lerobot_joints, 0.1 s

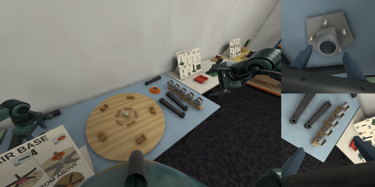R joints 126 79 -120 113 -104 61 -52, 512 -384 309, 62 0 -78, 78 0 62, 110. L joints 74 82 -95 92 75 -72 -71, 386 543 85, -2 20 -98, -100 -8 0, 68. Torso joints 423. Base. Camera 114 -3 581, 77 -3 -64, -4 -100 0
{"right_j1.pos": 125.6, "right_j2.pos": 78.5, "right_j3.pos": -119.6, "right_j4.pos": 112.9, "right_j5.pos": -104.5, "right_j6.pos": 60.5, "right_j7.pos": -51.6, "right_grip.pos": 100, "left_j1.pos": 73.8, "left_j2.pos": 81.6, "left_j3.pos": -95.4, "left_j4.pos": 91.7, "left_j5.pos": 74.9, "left_j6.pos": -72.2, "left_j7.pos": -70.9, "left_grip.pos": 62, "t1.pos": 423.2, "forward.pos": 0.0, "left.pos": 0.0, "turn_left.pos": 0.0}

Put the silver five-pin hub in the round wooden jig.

{"right_j1.pos": 125.6, "right_j2.pos": 78.6, "right_j3.pos": -119.6, "right_j4.pos": 112.9, "right_j5.pos": -104.5, "right_j6.pos": 60.5, "right_j7.pos": -51.6, "right_grip.pos": 100, "left_j1.pos": 71.7, "left_j2.pos": 79.9, "left_j3.pos": -96.3, "left_j4.pos": 90.0, "left_j5.pos": 73.8, "left_j6.pos": -69.3, "left_j7.pos": -70.2, "left_grip.pos": 62, "t1.pos": 423.2, "forward.pos": 0.0, "left.pos": -0.2, "turn_left.pos": 0.0}
